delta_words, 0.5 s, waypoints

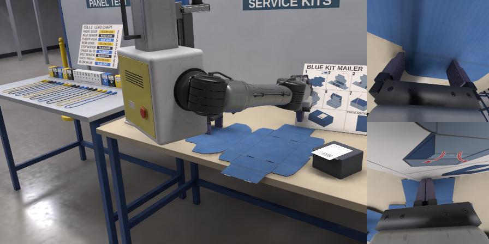R 490 568 1560, 12 97 20, 86 0 -51, 0. L 96 602 1587, -2 100 -3, -57 -4 -82, 94. Base. Camera 1416, -2 33 94, 100 7 0

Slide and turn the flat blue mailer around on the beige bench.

R right 2 down 9 away 11 tipaway 1 open 5 L left 4 down 1 near 3 tipnear 1 tipleft 1 B500500500
